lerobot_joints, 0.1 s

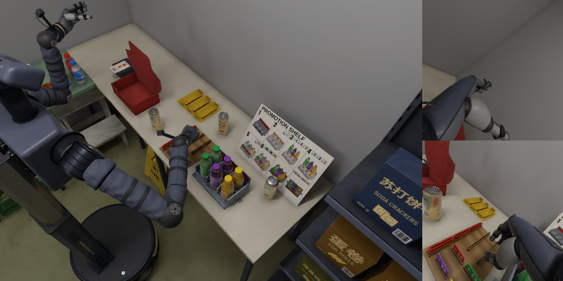R joints 22 60 -39 113 45 -39 35, 522 -233 156, 14 26 -95, 95 24 21, 12, tips 15 28 124, 15 66 126, 7 43 75, -10 40 66, -22 39 60. L joints 41 24 9 134 8 -85 103, 546 331 606, 92 -40 5, -40 -92 -1, 96, tips 15 12 123, 21 -106 124, 4 -106 125, -13 -107 122, -28 -104 102. Torso joints 821. Base. Camera -70 -867 1272, 47 38 -80, 62 -78 -1
{"right_j1.pos": 21.5, "right_j2.pos": 60.4, "right_j3.pos": -39.4, "right_j4.pos": 113.2, "right_j5.pos": 44.8, "right_j6.pos": -39.3, "right_j7.pos": 34.9, "right_grip.pos": 12, "right_thumb_x.pos": 15.2, "right_thumb_y.pos": 27.7, "right_thumb_z.pos": 124.0, "right_index_x.pos": 15.4, "right_index_y.pos": 66.1, "right_index_z.pos": 125.9, "right_middle_x.pos": 6.6, "right_middle_y.pos": 43.2, "right_middle_z.pos": 74.7, "right_ring_x.pos": -9.8, "right_ring_y.pos": 40.2, "right_ring_z.pos": 66.4, "right_little_x.pos": -21.6, "right_little_y.pos": 38.8, "right_little_z.pos": 60.1, "left_j1.pos": 40.7, "left_j2.pos": 23.9, "left_j3.pos": 8.8, "left_j4.pos": 134.4, "left_j5.pos": 8.4, "left_j6.pos": -85.0, "left_j7.pos": 102.9, "left_grip.pos": 100, "left_thumb_x.pos": 15.0, "left_thumb_y.pos": 12.0, "left_thumb_z.pos": 123.1, "left_index_x.pos": 21.1, "left_index_y.pos": -105.6, "left_index_z.pos": 124.2, "left_middle_x.pos": 4.0, "left_middle_y.pos": -106.2, "left_middle_z.pos": 125.3, "left_ring_x.pos": -12.6, "left_ring_y.pos": -106.9, "left_ring_z.pos": 121.5, "left_little_x.pos": -28.2, "left_little_y.pos": -104.4, "left_little_z.pos": 102.2, "t1.pos": 820.9, "forward.pos": 0.0, "left.pos": 0.0, "turn_left.pos": 0.0}

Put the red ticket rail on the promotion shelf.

{"right_j1.pos": 25.4, "right_j2.pos": 59.0, "right_j3.pos": -44.0, "right_j4.pos": 110.9, "right_j5.pos": 49.3, "right_j6.pos": -36.5, "right_j7.pos": 23.4, "right_grip.pos": 12, "right_thumb_x.pos": 15.3, "right_thumb_y.pos": 27.5, "right_thumb_z.pos": 124.0, "right_index_x.pos": 15.4, "right_index_y.pos": 65.9, "right_index_z.pos": 125.9, "right_middle_x.pos": 6.5, "right_middle_y.pos": 43.4, "right_middle_z.pos": 74.0, "right_ring_x.pos": -9.9, "right_ring_y.pos": 40.2, "right_ring_z.pos": 66.5, "right_little_x.pos": -21.0, "right_little_y.pos": 38.9, "right_little_z.pos": 59.5, "left_j1.pos": 40.6, "left_j2.pos": 23.9, "left_j3.pos": 8.9, "left_j4.pos": 134.4, "left_j5.pos": 8.4, "left_j6.pos": -85.0, "left_j7.pos": 102.9, "left_grip.pos": 100, "left_thumb_x.pos": 15.0, "left_thumb_y.pos": 12.0, "left_thumb_z.pos": 123.1, "left_index_x.pos": 21.1, "left_index_y.pos": -105.6, "left_index_z.pos": 124.2, "left_middle_x.pos": 4.0, "left_middle_y.pos": -106.2, "left_middle_z.pos": 125.3, "left_ring_x.pos": -12.6, "left_ring_y.pos": -106.9, "left_ring_z.pos": 121.5, "left_little_x.pos": -28.2, "left_little_y.pos": -104.4, "left_little_z.pos": 102.2, "t1.pos": 820.9, "forward.pos": 0.0, "left.pos": -0.1, "turn_left.pos": 0.0}
